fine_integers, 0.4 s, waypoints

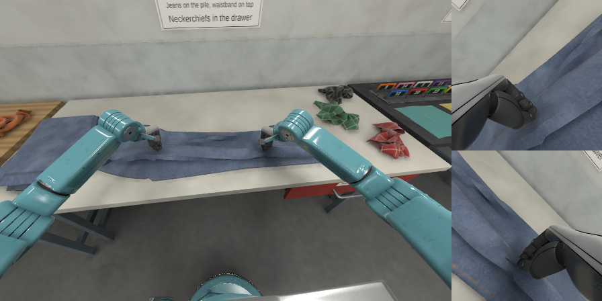R 571 -211 867, 0 0 -100, 100 1 0, 0, tips 14 44 122, 19 56 125, 3 54 124. L 617 217 869, 0 0 -100, -100 5 0, 0, tips 14 -40 124, 22 -49 125, 4 -49 124. Base. Head -6 48. Camera 159 -8 1328, 67 -7 -74, -11 -99 0
57051,-21130,86671,-22124,-22256,-22,0,1396,4443,12200,1947,5598,12500,340,5392,12380,61699,21708,86915,-21663,22744,-20,0,1357,-4040,12353,2202,-4877,12509,421,-4945,12441,0,0,0,-1060,8374

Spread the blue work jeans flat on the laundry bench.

56026,-21059,87833,-22020,-22355,-18,43,1832,6605,11135,1963,3805,11713,428,4710,12011,62415,21256,87213,-21663,22743,-19,969,1358,-3132,12469,2296,-5908,12619,420,-5565,12561,12,-3,0,-1053,8374
